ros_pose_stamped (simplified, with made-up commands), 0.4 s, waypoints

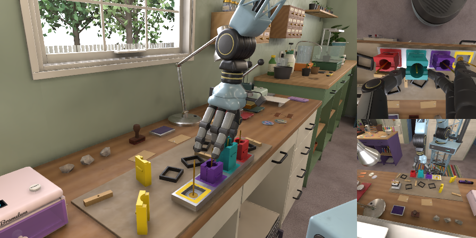R 615 35 112, 0 4 -100, -45 89 4, 48, tips 0 -37 176, 30 104 173, 0 34 178, -30 97 175. Camera 32 463 415, 86 -40 -32, -42 -91 1
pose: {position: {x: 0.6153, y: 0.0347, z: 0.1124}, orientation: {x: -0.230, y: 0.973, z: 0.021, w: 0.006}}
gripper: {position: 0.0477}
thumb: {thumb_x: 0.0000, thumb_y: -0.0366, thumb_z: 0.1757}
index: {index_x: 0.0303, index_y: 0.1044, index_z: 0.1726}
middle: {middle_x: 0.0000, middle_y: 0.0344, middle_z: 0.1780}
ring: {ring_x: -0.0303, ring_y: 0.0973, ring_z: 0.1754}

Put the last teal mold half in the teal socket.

pose: {position: {x: 0.6145, y: 0.0329, z: 0.1004}, orientation: {x: -0.230, y: 0.973, z: 0.021, w: 0.007}}
gripper: {position: 0.0336}
thumb: {thumb_x: 0.0000, thumb_y: -0.0311, thumb_z: 0.1747}
index: {index_x: 0.0303, index_y: 0.1093, index_z: 0.1691}
middle: {middle_x: 0.0000, middle_y: 0.0264, middle_z: 0.1765}
